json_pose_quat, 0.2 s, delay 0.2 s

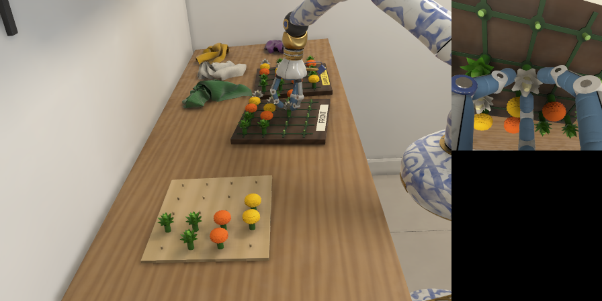R 481 -409 67, 14 1 -99, 43 90 7, 30, tips 0 -23 145, 20 11 146, -20 11 146. Base. Camera 469 1045 663, 14 -88 -45, -99 -10 -11
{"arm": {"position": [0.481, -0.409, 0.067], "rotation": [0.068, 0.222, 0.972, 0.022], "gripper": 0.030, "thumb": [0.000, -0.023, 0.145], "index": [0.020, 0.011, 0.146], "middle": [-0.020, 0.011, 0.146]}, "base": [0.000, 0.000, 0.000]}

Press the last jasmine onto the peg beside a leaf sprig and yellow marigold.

{"arm": {"position": [0.481, -0.409, 0.049], "gripper": 0.015, "thumb": [0.000, -0.006, 0.137], "index": [-0.002, -0.002, 0.133], "middle": [0.003, -0.001, 0.133]}}
